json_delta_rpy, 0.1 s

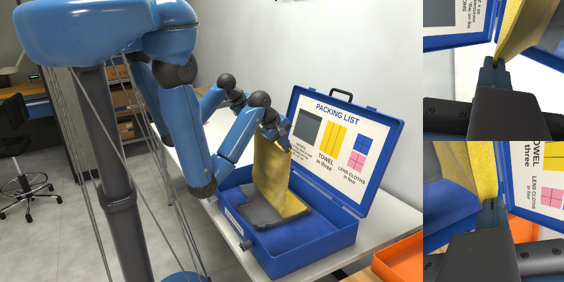R 482 -157 352, 51 -2 -86, 86 -2 51, 3. L 488 69 376, 56 -1 -83, -83 2 -56, 4. Base. Camera -133 -923 850, 35 83 -43, 91 -42 -7

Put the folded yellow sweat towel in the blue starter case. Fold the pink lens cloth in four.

{"right": {"position": {"x": -4.9, "y": -0.3, "z": -4.6}, "rotation": {"roll": 0.0, "pitch": 1.0, "yaw": 0.0}, "grip": 0.00}, "left": {"position": {"x": -5.0, "y": 0.8, "z": -4.9}, "rotation": {"roll": 0.0, "pitch": 1.1, "yaw": 0.0}}}
